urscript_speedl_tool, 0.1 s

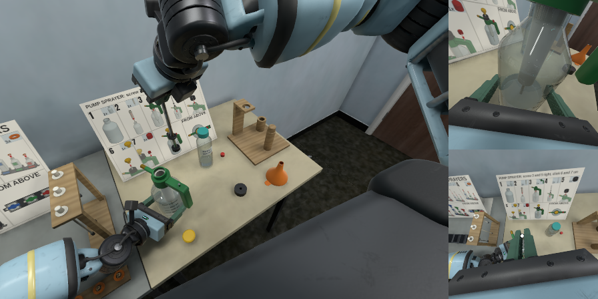R -131 223 351, -46 77 45, 68 -2 73, 6. L -175 579 303, 42 36 83, 90 -1 -45, 91. Base. Head -24 47. Camera 1384, 0 74 68, 100 0 0

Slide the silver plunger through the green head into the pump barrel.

speedl(in_tool([-0.012, -0.207, 0.025, 0.25, -0.04, -0.22]), a=5) # right
rq_move(254) # right
speedl(in_tool([0.000, 0.000, 0.000, 0.00, 0.00, 0.00]), a=5) # left
rq_move(59) # left
set_base([0.000, 0.000, 0.00])
set_head([0.00, 0.00])
